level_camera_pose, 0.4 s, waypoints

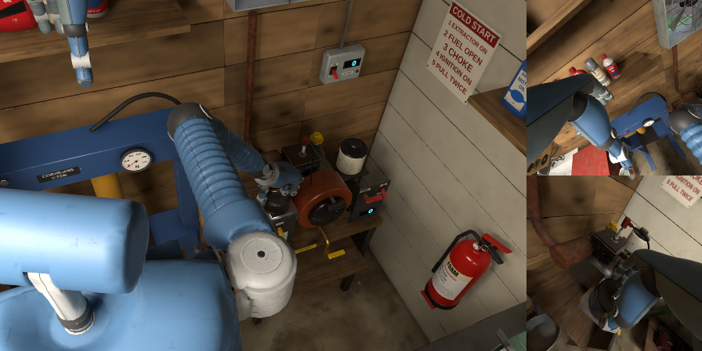R 135 1355 1077, -1 100 0, 80 1 61, 104, tips 30 8 198, 43 137 200, 12 138 199, -19 69 90. L -325 500 737, 0 100 0, 38 0 -92, 154, tips 26 17 196, 37 -167 199, 7 -168 200, -22 -168 194. Camera 1438, 5 76 65, 100 -6 0
R534839519499600500580501561104t500500500i500500500m500500500r500500500 L419625434500600500538500408154t500500500i500500500m500500500r500500500

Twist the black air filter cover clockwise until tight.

R534838519500600500597500524090t495526499i498489500m500489499
